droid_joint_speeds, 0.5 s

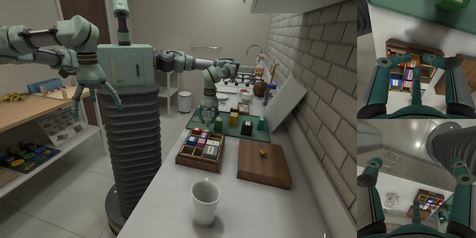R joints 108 33 -86 113 -112 119 86, 422 -121 283, 0 0 -100, -70 71 0, 142, tips 0 -82 146, 71 41 146, -71 41 146. L joints 59 79 -62 134 -134 113 116, 327 367 107, 1 1 -100, -16 99 1, 28, tips 0 23 145, 18 -10 144, -19 -11 145. Torso joints 461. Base. Camera 1082 -7 533, -86 25 -44, 27 96 1

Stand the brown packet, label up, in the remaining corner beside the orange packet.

[0.00, 0.00, 0.00, -0.01, 0.00, 0.00, -0.01, 0.00, 0.000, 0.000, 0.000, 0.000, 0.000, 0.000, 0.000, 0.000, 0.000, -0.16, 0.77, -0.24, -0.16, 0.49, -0.80, -0.92, 0.73, 0.000, 0.003, 0.001, 0.006, -0.003, 0.001, -0.005, -0.002, 0.001, 0.000, 0.000, 0.000, 0.000]
